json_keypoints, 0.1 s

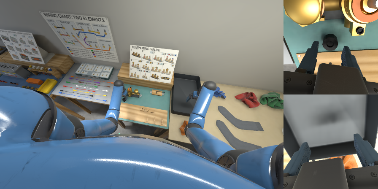R 530 -360 142, 0 0 -100, 0 -100 0, 94. L 496 272 50, 0 0 -100, -25 -97 0, 50. Base. Head 11 60. Camera 96 13 882, 49 9 -87, 19 -98 0
{"right": {"points": [530.4, -360.3, 262.1, 529.9, -303.0, 142.3, 530.3, -417.0, 142.0]}, "left": {"points": [495.3, 272.2, 170.3, 486.8, 237.8, 50.4, 504.4, 305.9, 50.2]}, "base": [0.0, 0.0, 0.000], "head": [0.188, 1.050]}

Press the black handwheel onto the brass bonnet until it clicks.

{"right": {"points": [530.2, -360.4, 262.1, 529.6, -303.1, 142.2, 530.2, -417.1, 141.9]}, "left": {"points": [494.5, 271.5, 167.2, 485.7, 238.2, 47.0, 503.6, 306.2, 47.4]}, "base": [-0.1, -0.1, 0.000], "head": [0.187, 1.050]}
